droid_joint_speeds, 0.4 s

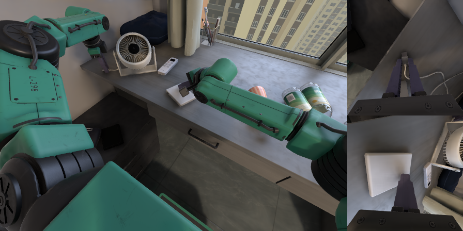R joints 90 -4 -98 76 77 -37 110, 515 264 29, 28 67 -69, 26 63 73, 0. L joints -49 117 23 52 117 -67 -69, 443 643 19, 17 16 -97, 70 67 23, 14. Torso joints 590. Camera 112 41 416, 52 34 -78, 54 -84 0

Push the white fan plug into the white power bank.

[0.00, 0.00, 0.00, -0.01, 0.00, 0.00, 0.00, 1.00, 1.12, -0.44, -0.62, 0.95, -0.64, -0.08, 0.51, 1.00, 0.000]
